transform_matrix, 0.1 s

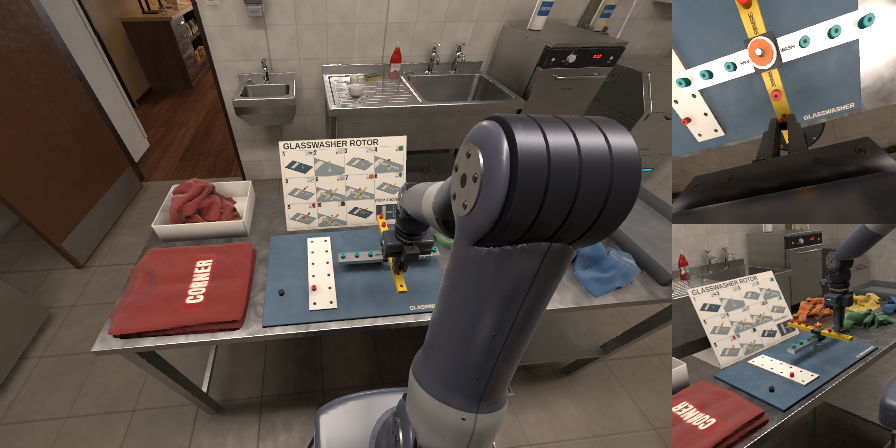R 426 -58 126, 0 0 -100, 0 -100 0, 13. Base. Head -6 45. Camera 22 145 706, 70 -7 -71, -10 -100 0
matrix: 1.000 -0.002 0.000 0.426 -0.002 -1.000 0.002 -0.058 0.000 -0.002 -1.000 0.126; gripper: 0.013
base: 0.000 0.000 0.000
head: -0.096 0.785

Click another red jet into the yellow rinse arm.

matrix: 1.000 -0.002 0.002 0.427 -0.002 -1.000 0.003 -0.058 0.002 -0.003 -1.000 0.123; gripper: 0.000
